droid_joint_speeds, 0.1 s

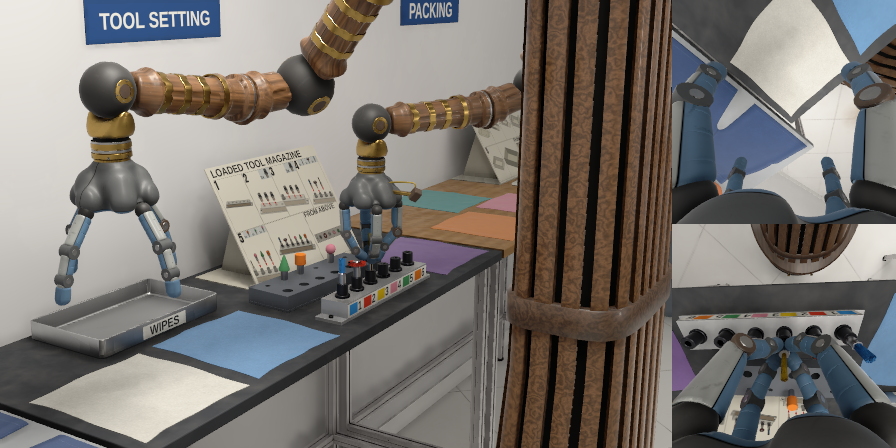R joints 74 36 -129 112 27 -87 16, 406 -122 105, 0 0 -100, 73 69 0, 9, tips 0 -15 178, 15 0 178, 0 14 178, -14 0 178. L joints -23 43 99 108 -43 -97 5, 438 569 231, 0 0 -100, 0 -100 0, 195, tips 0 110 179, 110 0 179, 0 -110 179, -110 0 179. Torso joints 695. Base. Camera -584 1523 648, 53 -81 -24, -84 -55 0

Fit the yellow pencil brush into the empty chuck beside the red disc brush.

[0.00, 0.00, -0.01, -0.05, -0.01, 0.05, -0.01, 1.00, 0.000, 0.000, 0.000, 0.000, 0.000, 0.000, 0.000, 0.000, 0.000, 0.000, 0.000, 0.000, 0.00, 0.00, 0.00, 0.00, 0.00, 0.00, 0.00, 0.00, 0.000, 0.000, 0.000, 0.000, 0.000, 0.000, 0.000, 0.000, 0.000, 0.000, 0.000, 0.000, 0.000, 0.000, 0.000, 0.00]
